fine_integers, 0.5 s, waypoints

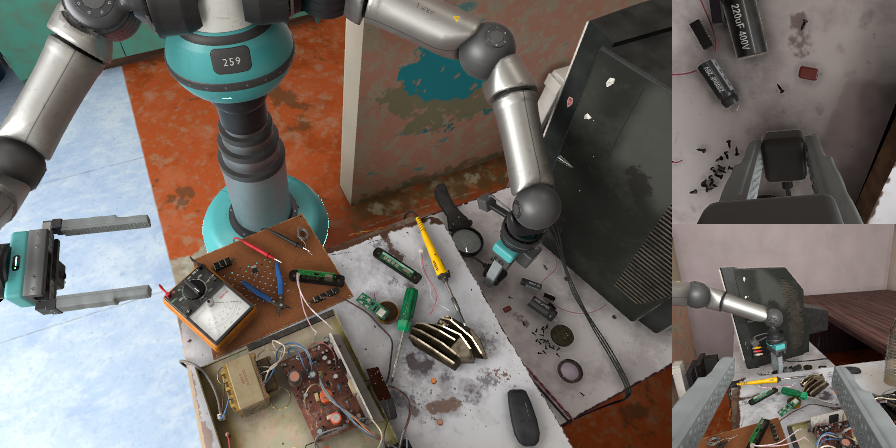R 457 -144 1020, 4 100 -7, 99 -5 -13, 80. L 442 426 696, 1 2 -100, 48 -88 -1, 33. Camera 780 19 1535, -52 13 -84, 22 98 1
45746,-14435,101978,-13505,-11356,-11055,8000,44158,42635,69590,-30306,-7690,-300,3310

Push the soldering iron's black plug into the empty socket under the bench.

45746,-14435,101977,-13504,-11356,-11055,8000,43861,42507,71289,-30333,-7426,-442,0
